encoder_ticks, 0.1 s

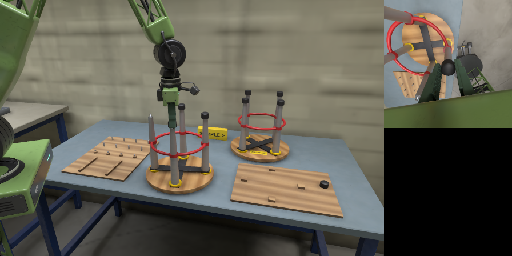R joints 0 24 132 0 24 -163, 615 1 252, 0 0 -100, -28 -96 0, 29. Torso joints 655. Base. Camera 422 -827 584, 28 88 -37, 95 -31 -2
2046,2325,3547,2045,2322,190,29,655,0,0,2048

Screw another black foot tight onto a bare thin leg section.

2046,2325,3547,2045,2322,190,21,655,0,0,2048
